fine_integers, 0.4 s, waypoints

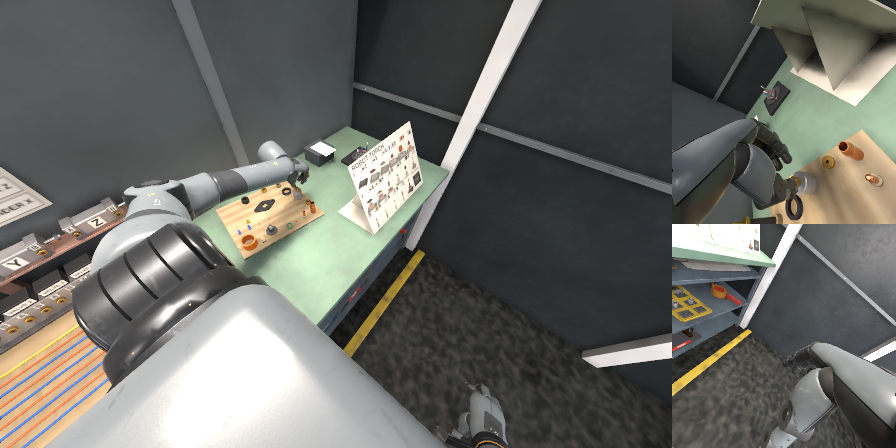R 293 -197 834, 1 1 -100, 100 0 1, 96, tips 17 -13 122, 29 106 123, 6 107 125, -18 107 121. L 542 616 936, -1 26 -97, -100 3 2, 21, tips 17 -28 123, 25 -65 124, 6 -66 124, -13 -40 67. Base. Head 40 52. Camera 107 49 1544, 48 40 -78, 64 -77 0
29310,-19710,83430,22204,22217,179,9600,1684,-1275,12192,2906,10600,12348,560,10704,12460,-1798,10683,12107,54160,61590,93640,-20561,21182,2903,2095,1674,-2805,12332,2519,-6534,12419,560,-6566,12428,-1309,-4015,6677,0,0,0,6985,9002

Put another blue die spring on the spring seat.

29355,-19704,83407,22208,22220,172,9600,1682,-1267,12195,2905,10594,12351,560,10697,12462,-1797,10676,12109,48535,62971,92621,-24659,16778,3028,2065,1682,-2787,12336,2512,-6497,12419,560,-6501,12415,-1320,-4000,6698,-9,0,1,6975,8999
